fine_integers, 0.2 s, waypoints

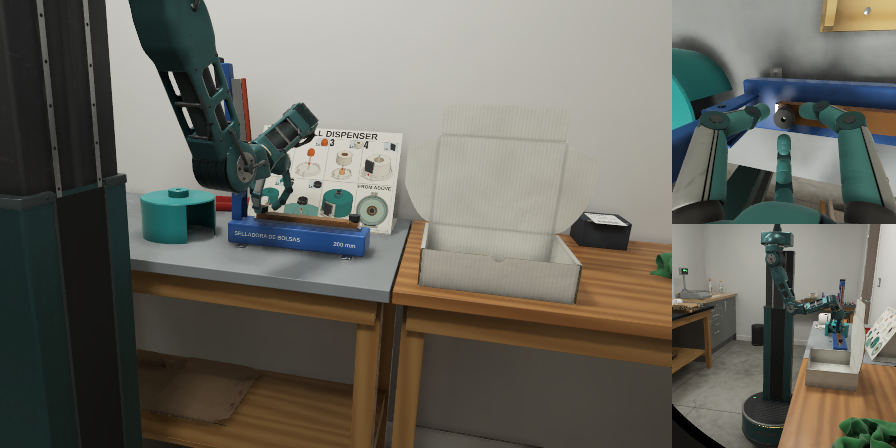R 65 456 101, -21 14 -97, 85 -47 -25, 42, tips 0 -28 152, 26 15 153, -26 15 152. Base. Camera 489 -660 373, -20 94 -26, 97 22 4
6459,45621,10146,-25048,-14716,1573,4211,0,-2835,15246,2563,1480,15263,-2609,1506,15237,0,0,0

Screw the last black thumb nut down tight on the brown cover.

6546,45661,10143,-24015,-16321,1739,3252,0,-2459,15189,2110,1207,15155,-2151,1230,15130,-6,0,1
